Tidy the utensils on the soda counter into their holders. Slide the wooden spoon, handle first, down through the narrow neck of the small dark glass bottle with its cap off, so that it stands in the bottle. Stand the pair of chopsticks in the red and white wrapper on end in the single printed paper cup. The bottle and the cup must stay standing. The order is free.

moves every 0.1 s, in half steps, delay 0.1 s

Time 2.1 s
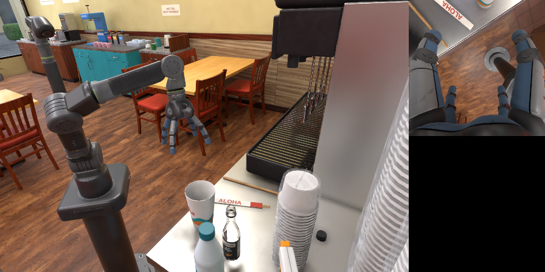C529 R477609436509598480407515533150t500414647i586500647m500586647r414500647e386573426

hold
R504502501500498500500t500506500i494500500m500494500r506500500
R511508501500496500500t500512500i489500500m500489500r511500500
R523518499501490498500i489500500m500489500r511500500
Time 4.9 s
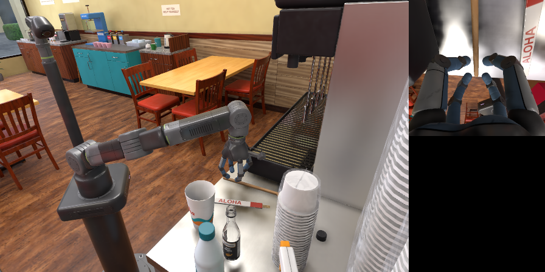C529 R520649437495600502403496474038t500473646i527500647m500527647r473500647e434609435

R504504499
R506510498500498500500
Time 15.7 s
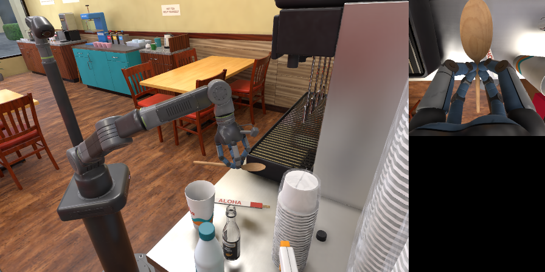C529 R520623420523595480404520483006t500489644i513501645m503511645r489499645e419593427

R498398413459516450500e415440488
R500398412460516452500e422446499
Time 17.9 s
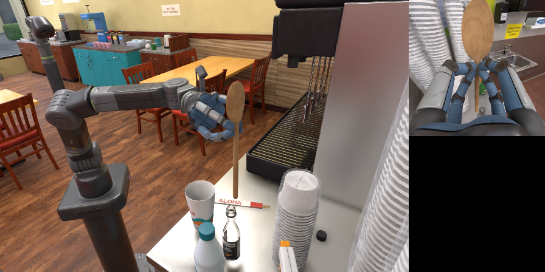C529 R512562365555503416440571463006t500489644i513502645m504511645r489498645e388572429

R493506492
R491508490496500499500
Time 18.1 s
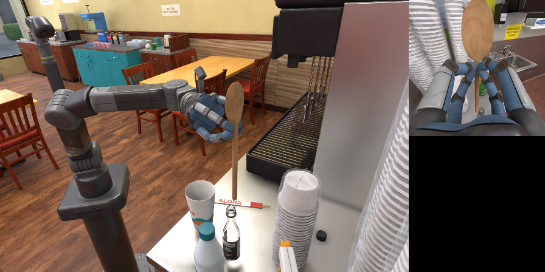C529 R512562365555502416440571462006t500489644i513502645m504511645r489498645e387572429

R491508490
R491508490496500499500
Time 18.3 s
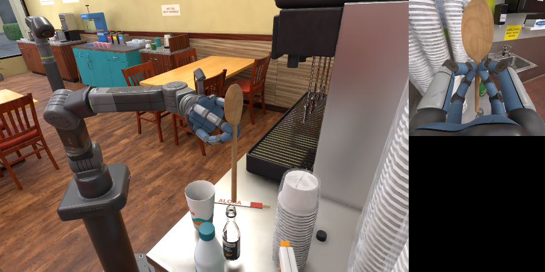C529 R511563364555501416440570461006t500489644i513502645m504511645r489498645e386571429

R491508490496500499500i486496492m496486491r512505492
R491508490
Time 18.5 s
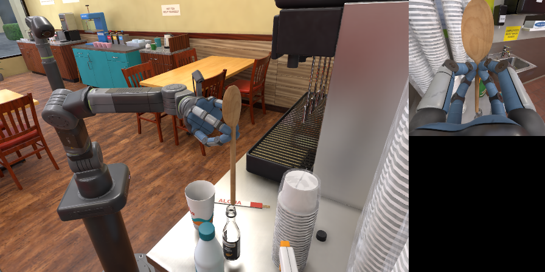C529 R510564363555500416440570461006t500489644i513502645m504511645r489498645e385571429

R491508492496500499500
R494510495
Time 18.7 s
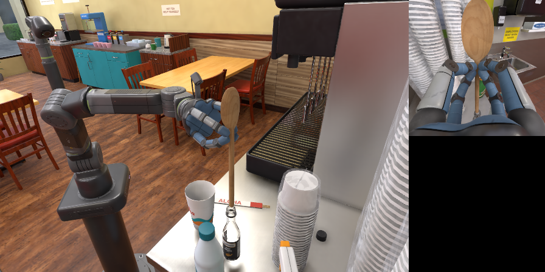C529 R509564362555498416440570460006t500489644i513502645m504511645r489498644e385571429

R497510497
R499510496
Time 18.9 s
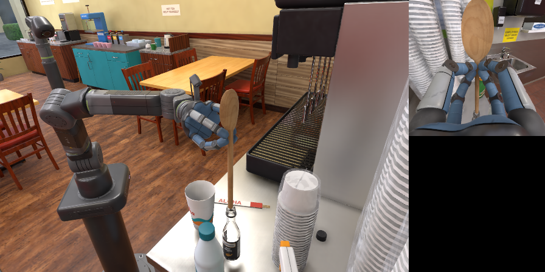C529 R509565362555498416441569459006t500489644i513502645m504511645r489498644e384571429

R499512498
R500512500i486495492r512506493
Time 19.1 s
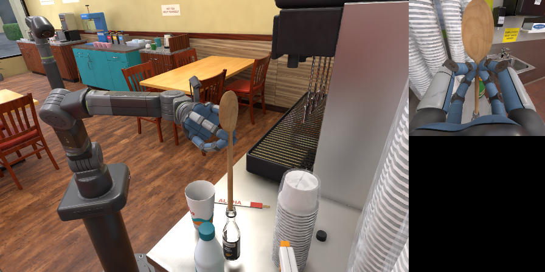C529 R509566362555497416441569459006t500489644i513502645m504511645r489498644e384571429

R500510500
R500508500
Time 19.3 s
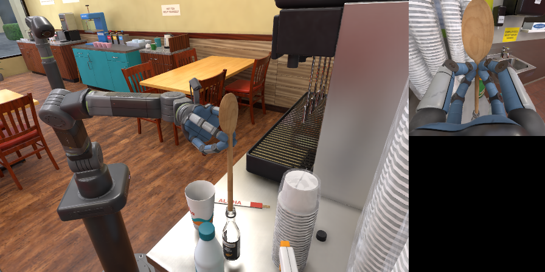C529 R509567362555497416441569459006t500489644i513502645m504511645r489498644e384571429

R500506500
hold
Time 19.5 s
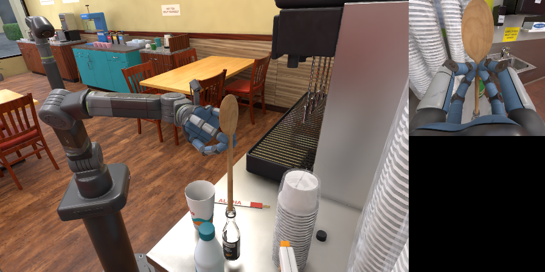C529 R509567362555497416441569459006t500489644i513502645m504511645r489498644e384571429

hold
hold
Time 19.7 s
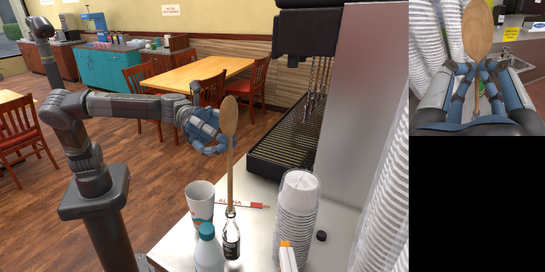C529 R509568362555497416441569459006t500489644i513502645m504511645r489498644e384571429

R500510500i486494492r512507493
R500522500
